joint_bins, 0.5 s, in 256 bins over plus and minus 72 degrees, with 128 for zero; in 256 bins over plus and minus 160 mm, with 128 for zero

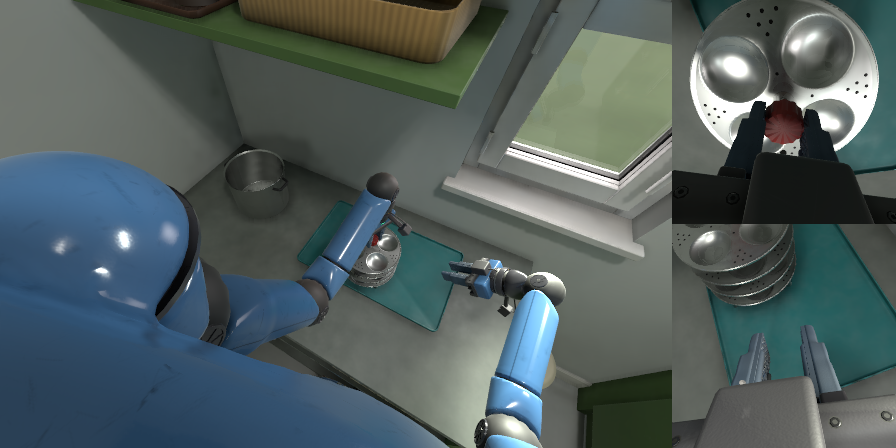R joints 0 17 82 49 -87 -77, 569 -43 177, 14 76 -64, 98 -18 0, 30. L joints -3 20 91 0 -111 72, 548 194 176, -1 0 -100, 94 -35 -1, 33. Torso joints 764. Base. Camera 92 39 901, 50 31 -81, 53 -85 0

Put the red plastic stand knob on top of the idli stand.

128 128 128 128 128 128 83 128 127 125 128 132 128 1 128 128 128 128
